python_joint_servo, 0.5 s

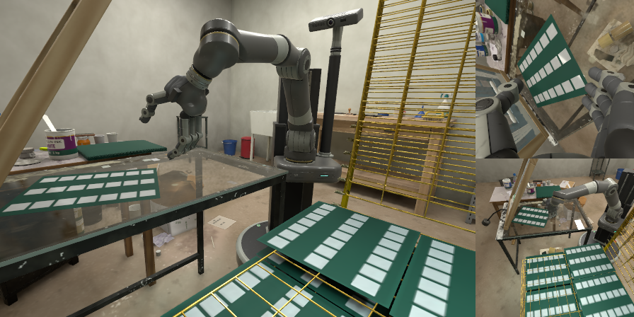R joints 21 33 -16 65 -58 91 -127, 544 -484 944, -24 -59 -77, 21 74 -64, 111, tips 0 -69 176, 30 66 178, 0 66 178, -30 66 178. Torso joints 476. Camera 1198 -248 1041, -97 -4 -24, -5 100 2
arm.servo_j([0.362, 0.580, -0.277, 1.129, -1.019, 1.591, -2.221])
arm.gripper.move(0.111)
arm.move_thumb(0.000, -0.069, 0.176)
arm.move_index(0.030, 0.066, 0.178)
arm.move_middle(0.000, 0.066, 0.178)
arm.move_ring(-0.030, 0.066, 0.178)
torso.move(0.476)

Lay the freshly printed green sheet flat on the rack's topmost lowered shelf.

arm.servo_j([0.429, 0.847, -0.363, 0.911, -1.098, 1.494, -2.068])
arm.gripper.move(0.112)
